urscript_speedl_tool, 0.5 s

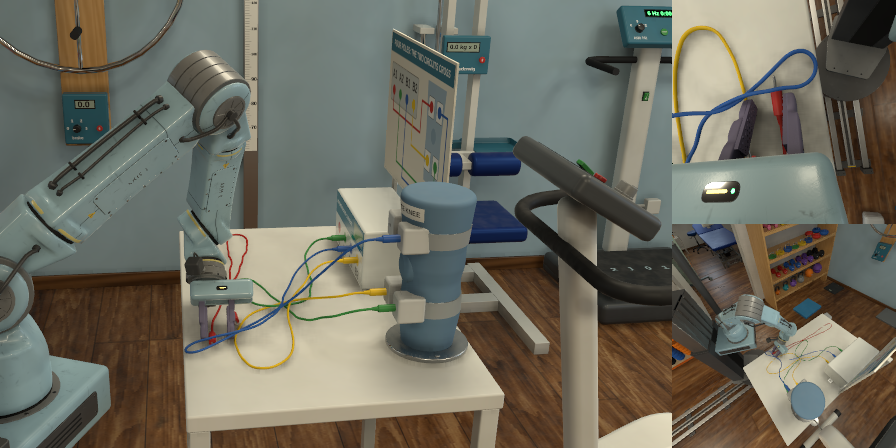R -189 658 1224, 12 70 -70, -99 0 -16, 32. Base. Camera 673, 1 35 94, 100 -4 0

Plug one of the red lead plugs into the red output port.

speedl(in_tool([0.000, 0.006, 0.000, 0.01, -0.02, -0.02]), a=5)
rq_move(142)
set_base([0.000, 0.000, 0.000])
